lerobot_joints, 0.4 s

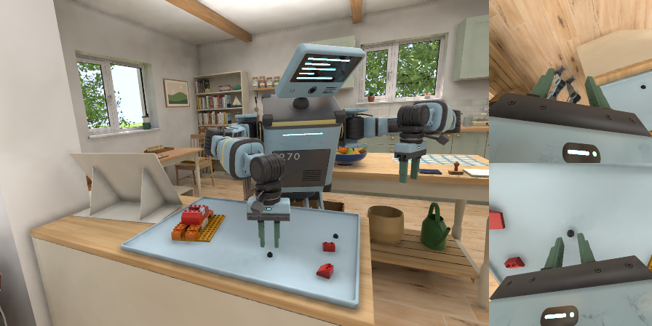R joints 119 19 -101 59 -83 82 -135, 645 -165 49, 0 0 -100, -10 -100 0, 27. L joints 124 69 -85 124 -83 98 -89, 409 320 152, 1 1 -100, 57 -82 0, 60. Torso joints 395. Base. Camera 1280 -174 407, -98 -7 -21, -7 100 -5
{"right_j1.pos": 119.1, "right_j2.pos": 19.1, "right_j3.pos": -101.0, "right_j4.pos": 58.7, "right_j5.pos": -83.3, "right_j6.pos": 81.8, "right_j7.pos": -135.4, "right_grip.pos": 25, "left_j1.pos": 123.6, "left_j2.pos": 69.0, "left_j3.pos": -84.5, "left_j4.pos": 124.1, "left_j5.pos": -82.7, "left_j6.pos": 98.1, "left_j7.pos": -89.4, "left_grip.pos": 54, "t1.pos": 394.7, "forward.pos": 0.0, "left.pos": 0.0, "turn_left.pos": 0.0}

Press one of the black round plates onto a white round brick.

{"right_j1.pos": 118.6, "right_j2.pos": 19.7, "right_j3.pos": -101.1, "right_j4.pos": 59.5, "right_j5.pos": -83.8, "right_j6.pos": 80.7, "right_j7.pos": -135.1, "right_grip.pos": 12, "left_j1.pos": 123.6, "left_j2.pos": 69.0, "left_j3.pos": -84.5, "left_j4.pos": 124.1, "left_j5.pos": -82.7, "left_j6.pos": 98.1, "left_j7.pos": -89.4, "left_grip.pos": 54, "t1.pos": 394.7, "forward.pos": -0.1, "left.pos": -0.1, "turn_left.pos": 0.0}
